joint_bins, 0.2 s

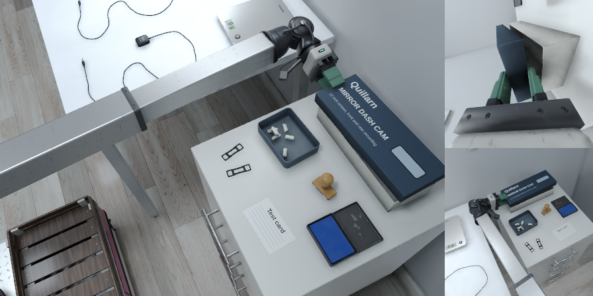R joints -6 87 388 371 -76 -92 4, 1239 -50 104, 4 -97 -25, -2 25 -97, 33. Camera 762 -560 924, 14 50 -86, 90 -42 -10

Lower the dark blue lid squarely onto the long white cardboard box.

128 127 133 133 130 122 130 78
